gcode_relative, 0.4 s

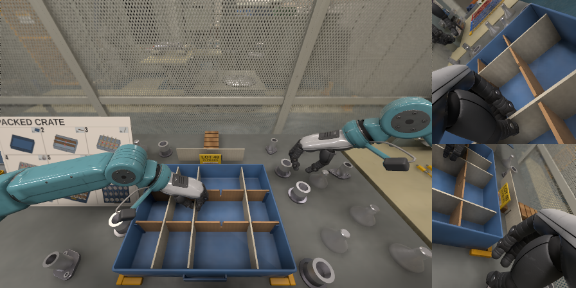R 437 -259 1015, 0 0 -100, 54 84 -1, 16, tips 15 31 124, 24 62 126, 6 62 125. L 361 62 931, 2 -9 -100, -12 99 -10, 0, tips 15 -40 124, 24 -52 126, 7 -54 125. Base. Head 0 41. Camera 160 0 1350, 75 0 -66, 0 -100 0

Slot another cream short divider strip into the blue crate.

T1 G91 G1 X34.0 Y58.6 Z-3.5 A0.3 B-0.6 C-12.2 S15.9
T2 G91 G1 X0.0 Y0.0 Z0.0 A0.0 B0.0 C0.0 S0.1
T2 M100 (thumb) -5.3 23.9 9.8
T2 M100 (index) 3.4 -14.1 5.8
T2 M100 (middle) 0.8 -11.4 5.4
